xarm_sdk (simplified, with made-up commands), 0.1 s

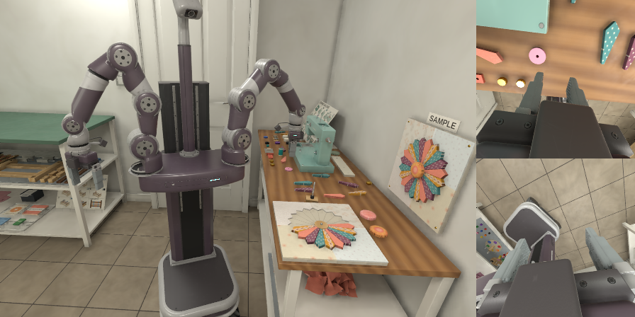R 94 -395 127, 0 0 -100, -56 -83 0, 94. L -24 518 121, 0 -1 -100, 91 -41 0, 40. Base. Camera 1030 -132 576, -88 30 -38, 31 95 3
right.set_servo_cartesian([94.2, -394.6, 126.7, -180.0, -0.1, -33.9])
right.set_gripper_position(850)
left.set_servo_cartesian([-23.7, 517.7, 120.6, 179.8, 0.3, 66.0])
left.set_gripper_position(365)
base.move(0.0, 0.0, 0.0)

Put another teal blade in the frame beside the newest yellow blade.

right.set_servo_cartesian([93.3, -393.2, 127.5, -180.0, -0.4, -33.9])
left.set_servo_cartesian([-24.6, 519.1, 119.7, 179.7, 0.3, 66.0])
base.move(-25.2, 17.3, 1.2)
